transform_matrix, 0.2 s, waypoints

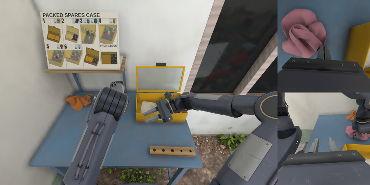R 430 -41 196, -14 90 -42, 99 15 0, 33. L 649 121 54, 27 0 -96, -1 -100 -1, 2. Base. Head 0 41. Camera 58 -1 697, 75 0 -66, 0 -100 0
right matrix: -0.062 0.988 -0.142 0.430 0.411 0.155 0.898 -0.041 0.910 -0.002 -0.415 0.196; gripper: 0.033
left matrix: 0.963 -0.015 0.268 0.649 -0.015 -1.000 0.001 0.121 0.268 -0.005 -0.963 0.054; gripper: 0.002
base: 0.000 0.000 0.000
head: 0.001 0.722

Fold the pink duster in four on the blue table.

right matrix: -0.063 0.988 -0.142 0.429 0.411 0.155 0.899 -0.041 0.910 -0.002 -0.415 0.196
left matrix: 0.963 -0.076 0.259 0.635 -0.077 -0.997 -0.006 0.121 0.259 -0.014 -0.966 0.075; gripper: 0.001
